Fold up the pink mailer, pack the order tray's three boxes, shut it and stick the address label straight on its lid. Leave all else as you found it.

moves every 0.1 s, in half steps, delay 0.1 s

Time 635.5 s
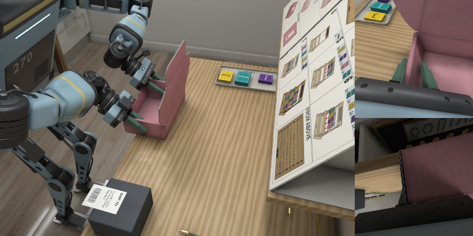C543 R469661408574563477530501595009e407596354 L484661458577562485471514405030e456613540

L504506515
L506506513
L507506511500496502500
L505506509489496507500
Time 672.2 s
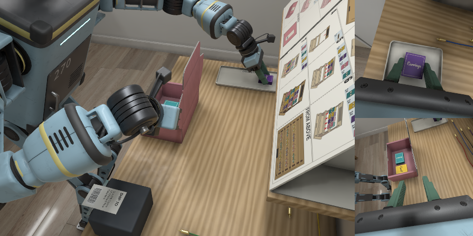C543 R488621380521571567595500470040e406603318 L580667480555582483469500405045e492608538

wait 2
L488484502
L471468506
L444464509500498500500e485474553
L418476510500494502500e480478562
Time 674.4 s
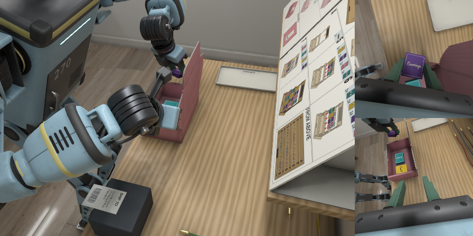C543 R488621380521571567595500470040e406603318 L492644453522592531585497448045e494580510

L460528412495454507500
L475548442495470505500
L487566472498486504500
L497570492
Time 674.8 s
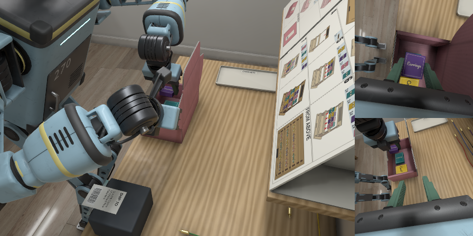C543 R488621380521571567595500470040e406603318 L486652439510594533595501470045e492587495

L500558498
L500540496498500500510
L498520498498500500509
L500508500
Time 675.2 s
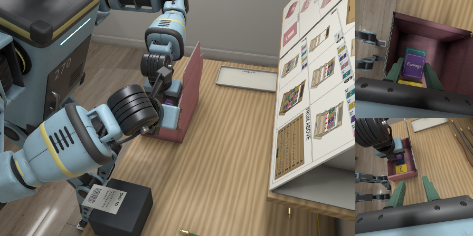C543 R488621380521571567595500470040e406603318 L486663439510594533596501471055e492593494

hold
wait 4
L500498502
hold
hold
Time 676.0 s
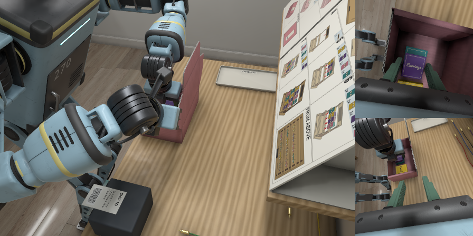C543 R488621380521571567595500470040e406603318 L486663439510594532595500470054e492593494

hold
L500450502e500466504
L501404506498500500500e500440516
L507398525490500503500e507442557
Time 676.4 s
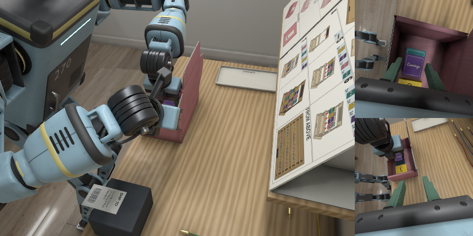C543 R488621380521571567595500470040e406603318 L486650440510595531595500470054e492586496

L512422550479500507493e513464594
L521440573469500510500e513484643
L525450590460500513490e501500673
L527456594458500515500e484512681
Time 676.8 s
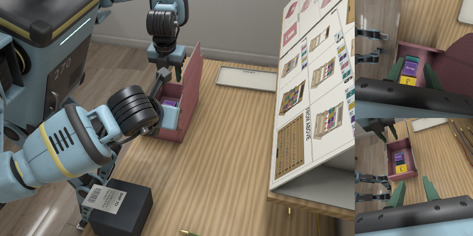C543 R488621380521571567595500470040e406603318 L491637456502600506595500470044e494582524

L529458588456500515497e465522669
L538464571454500516500e454528647
L550466553452500516500
L561478528447500518500
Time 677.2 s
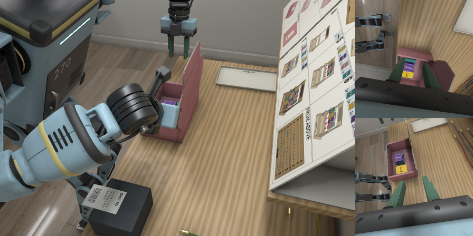C543 R488621381521571567595500470040e406603318 L499629470490595470595500470041e485588557

L572480505443500519500
L580486488439500521500
L581488482441500517500
L552494488463500509500
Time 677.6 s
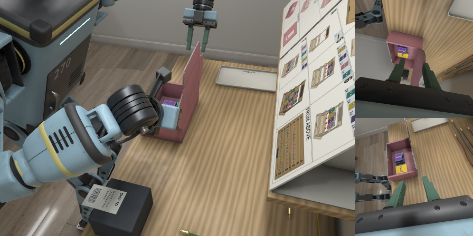C543 R488621380521571567595500470040e406603318 L514626468480575437595500470041e481598564

L519498494
hold
hold
hold
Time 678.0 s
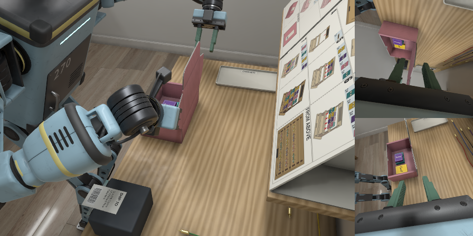C543 R488621380521571567595500470040e406603318 L517626468479571432595500470041e481600564

hold
hold
L500502502
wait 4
R504500500 L502500500 B499500500
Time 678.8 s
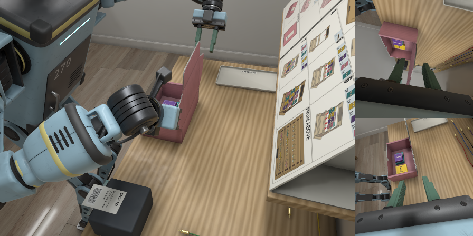C543 R488621380521571567595500470040e406603318 L517626468479571433595500470041e481600564

R508500501 L506500499 B497500499
R510500501 L510500499 B495499499
R512500499 L510498501e505492495 B494499499
R514500500 L512498501500498500500 B493499499
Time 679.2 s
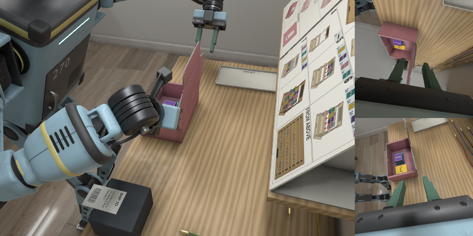C543 R488621381521571567595500470040e406603319 L517626468479571433595500470041e480600563

R520500500 L518500502 B491498498
R522498501500498500500 L522500503 B490498498
R524500501 L522500501 B489498498
R528500501 L524500501 B488498498
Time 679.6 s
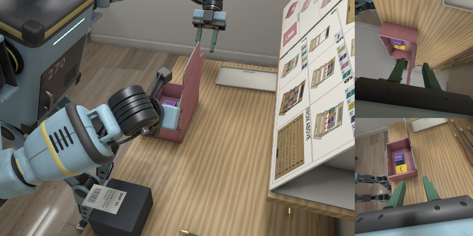C543 R488621380521571567596500470040e405603321 L517626468479571433595500470041e478599561

R530500502 L526500501500498500500 B487498497
R530498500 L528498501 B486498497
R532500502500498500500 L528498501 B485498497
R534500502 L530500502500498500500 B484498497
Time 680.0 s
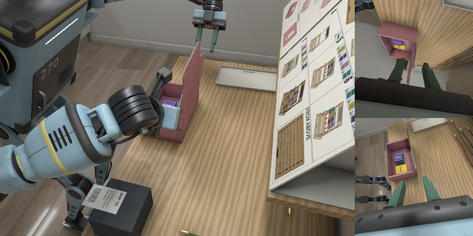C543 R488621380521571567595500470040e404604325 L517626468479571433595500470041e474600557

R536500502 L532500504 B484497497
R536500500 L532500502 B484497497
R536502500500498500500 L532500502 B484497497
R538500501e532492522 L534502502500498500500 B484498497
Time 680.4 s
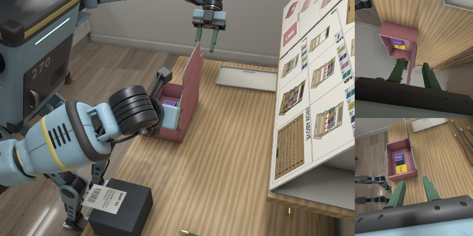C543 R488621380521571568595500470040e403603330 L517626468479571433595500470041e470600553

R538500503e532488522 L534502504 B483498497
R536500502 L532500502500498500500 B483497496
R534502500498498500500 L530500502 B484497496
R534500498 L530500500 B485497497
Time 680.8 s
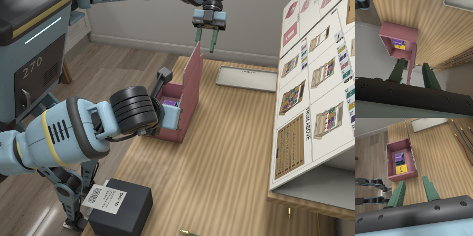C543 R488621380521571567596500470040e402601335 L517626468479571432595500470041e466599548

R534502502 L532502502500498500500 B485498498
R532500504 L528502503 B486498498
R530498502500500498500 L526498503 B487498497
R528498499 L524498501 B488498497
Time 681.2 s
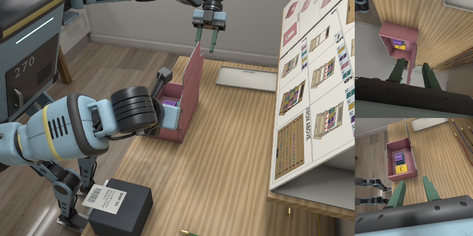C543 R488621381521571567595500470040e401600342 L517626468478570432595500470041e462599542

R524502499500498500500 L522500499500498500500 B489498498
R522502501 L520502500 B490498498
R520500502 L518502504 B491499498
R516500500 L514500502 B492499498
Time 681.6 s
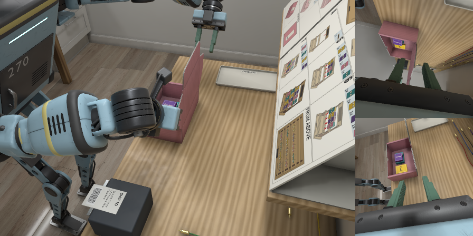C543 R488621380521571567596500470040e401598347 L517626468479570432595500470041e459598537

R514500500 L512500501 B494499499
R510500499 L510500499 B496499499
R508500501 B497500500
L504502500502498500500
